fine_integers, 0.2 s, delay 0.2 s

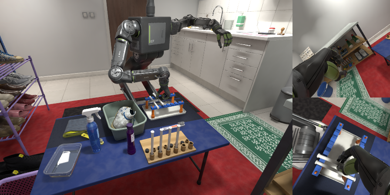R 277 -127 118, -41 -37 -83, 30 81 -50, 7, tips 14 35 125, 24 57 126, 7 57 125, -10 42 58, -22 41 52. L 394 411 446, 36 -14 -92, -85 35 -39, 30, tips 15 -24 124, 21 -69 126, 4 -70 125, -13 -71 121, -27 -72 110. Base. Camera 980 -777 631, -70 54 -47, 61 79 0
27747,-12673,11819,-5687,-26602,6603,714,1428,3496,12486,2434,5698,12613,668,5722,12541,-973,4204,5784,-2182,4134,5229,39378,41149,44612,-16056,23830,-4728,3035,1531,-2444,12423,2099,-6949,12561,401,-7009,12547,-1265,-7073,12128,-2733,-7229,10951,0,0,0

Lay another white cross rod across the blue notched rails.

27662,-12697,10746,-6184,-26524,6602,0,1544,4498,12173,2308,5128,12430,571,5390,12352,-986,4147,5848,-2125,4054,5287,39360,41132,44628,-16055,23832,-4730,3062,1542,-2418,12428,2097,-6965,12564,402,-7025,12553,-1262,-7077,12125,-2739,-7243,10951,9,6,0
